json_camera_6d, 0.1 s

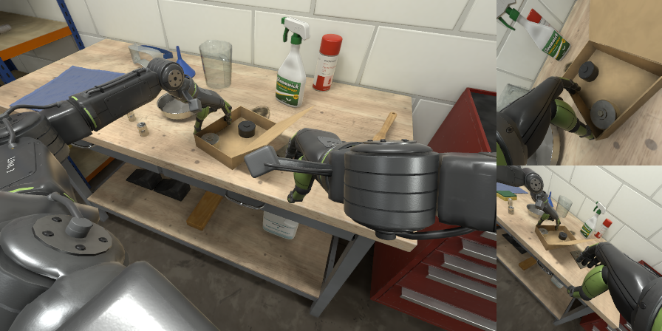R 75 19 426, -17 49 85, 8 -86 51, 56, tips 15 12 125, 21 82 125, 4 83 125, -12 83 122, -28 85 110. L -107 -120 765, -7 61 79, -81 42 -40, 92, tips 14 7 125, 24 -100 125, 6 -100 125, -10 -40 66, -22 -39 59. Camera 508, 0 -70 -72
{"right": {"position": [0.075, 0.019, 0.426], "rotation": [-0.982, -0.155, -0.106, 0.080, -0.857, 0.509], "gripper": 0.056, "thumb": [0.015, 0.012, 0.125], "index": [0.021, 0.082, 0.125], "middle": [0.004, 0.083, 0.125], "ring": [-0.012, 0.083, 0.122], "little": [-0.028, 0.085, 0.110]}, "left": {"position": [-0.107, -0.120, 0.765], "rotation": [0.576, 0.669, -0.470, -0.814, 0.421, -0.400], "gripper": 0.092, "thumb": [0.014, 0.007, 0.125], "index": [0.024, -0.100, 0.125], "middle": [0.006, -0.100, 0.125], "ring": [-0.010, -0.040, 0.066], "little": [-0.022, -0.039, 0.059]}}

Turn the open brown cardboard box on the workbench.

{"right": {"position": [0.061, 0.024, 0.449], "rotation": [-0.978, -0.091, -0.189, -0.008, -0.884, 0.467], "gripper": 0.056, "thumb": [0.015, 0.011, 0.125], "index": [0.021, 0.082, 0.125], "middle": [0.004, 0.083, 0.125], "ring": [-0.012, 0.083, 0.122], "little": [-0.028, 0.085, 0.110]}, "left": {"position": [-0.103, -0.106, 0.753], "rotation": [0.693, 0.569, -0.443, -0.719, 0.506, -0.476], "gripper": 0.087, "thumb": [0.015, 0.004, 0.126], "index": [0.023, -0.098, 0.126], "middle": [0.006, -0.097, 0.126], "ring": [-0.010, -0.041, 0.066], "little": [-0.022, -0.040, 0.059]}}
